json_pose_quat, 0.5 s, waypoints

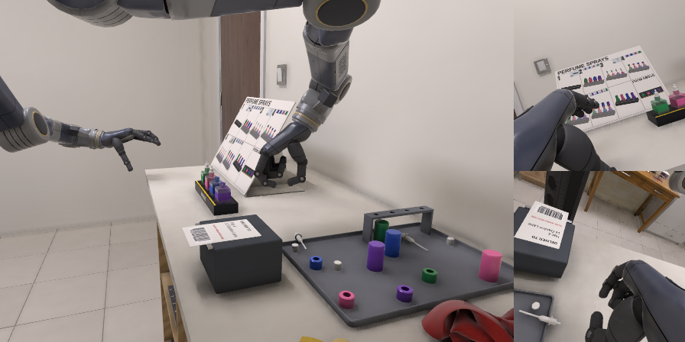R 396 -351 943, -10 -13 -99, -42 91 -8, 11, tips 17 29 106, 18 65 108, 7 43 74, -10 40 66, -21 39 60. L 604 198 929, 16 -73 -66, -57 48 -66, 96, tips 15 12 123, 21 -106 124, 4 -106 125, -13 -107 122, -28 -104 102. Base. Camera -263 -584 1149, 89 39 -24, 41 -91 1
{"right": {"position": [0.396, -0.351, 0.943], "rotation": [0.063, 0.210, -0.974, 0.055], "gripper": 0.011, "thumb": [0.017, 0.029, 0.106], "index": [0.018, 0.065, 0.108], "middle": [0.007, 0.043, 0.074], "ring": [-0.010, 0.040, 0.066], "little": [-0.021, 0.039, 0.060]}, "left": {"position": [0.604, 0.198, 0.929], "rotation": [0.055, 0.308, -0.859, 0.406], "gripper": 0.096, "thumb": [0.015, 0.012, 0.123], "index": [0.021, -0.106, 0.124], "middle": [0.004, -0.106, 0.125], "ring": [-0.013, -0.107, 0.122], "little": [-0.028, -0.104, 0.102]}, "base": [0.000, 0.000, 0.000]}

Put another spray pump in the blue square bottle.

{"right": {"position": [0.368, -0.398, 0.892], "rotation": [0.188, 0.263, -0.940, 0.109], "ring": [-0.010, 0.040, 0.065], "little": [-0.021, 0.039, 0.059]}}
